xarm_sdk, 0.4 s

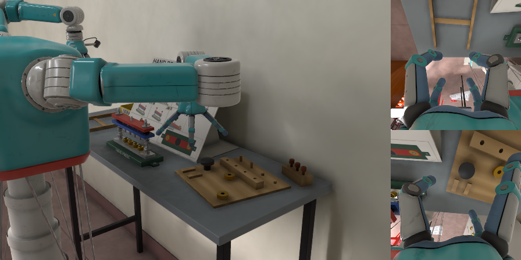R 408 -238 114, 0 1 -100, -63 -77 -1, 90, tips 0 -54 123, 96 0 109, 0 49 123, -96 0 108. L 334 367 219, 0 -1 -100, 70 -71 0, 67, tips 0 40 123, 40 0 123, 0 -40 123, -41 0 123. Base. Camera -266 -1102 506, 59 74 -32, 78 -62 -1
right.set_servo_cartesian([408.2, -237.6, 113.6, -179.6, 0.2, -39.4])
right.set_gripper_position(605)
right.move_thumb(0.0, -54.1, 123.1)
right.move_index(95.9, 0.0, 108.9)
right.move_middle(0.0, 49.0, 123.2)
right.move_ring(-96.3, 0.0, 108.4)
left.set_servo_cartesian([334.1, 367.0, 218.8, 179.8, 0.3, 44.5])
left.set_gripper_position(453)
left.move_thumb(0.0, 40.3, 122.7)
left.move_index(40.5, 0.0, 122.7)
left.move_middle(0.0, -40.3, 122.7)
left.move_ring(-40.6, 0.0, 122.7)
base.move(0.0, 0.0, 0.0)

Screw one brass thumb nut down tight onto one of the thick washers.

right.set_servo_cartesian([440.6, -323.1, 81.0, -179.9, -0.1, -35.5])
right.set_gripper_position(409)
right.move_thumb(0.0, -41.6, 123.0)
right.move_index(95.4, 0.0, 109.3)
right.move_middle(0.0, 30.2, 123.2)
right.move_ring(-96.0, 0.0, 109.2)
left.set_servo_cartesian([334.1, 367.1, 218.8, 179.8, 0.2, 44.5])
left.set_gripper_position(451)
left.move_thumb(0.0, 40.3, 122.8)
left.move_index(41.2, 0.0, 122.7)
left.move_middle(0.0, -40.1, 122.7)
left.move_ring(-40.8, 0.0, 122.8)
